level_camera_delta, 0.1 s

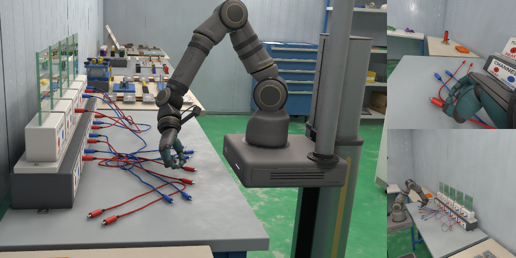R -15 403 1083, 47 84 -29, -52 0 -85, 0, tips 15 32 90, 16 47 91, 5 36 63. Base. Camera 439, 1 26 97, 100 -5 0

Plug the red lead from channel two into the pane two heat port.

R515516492500501500500t500497500i499503500m500500500 B500500500
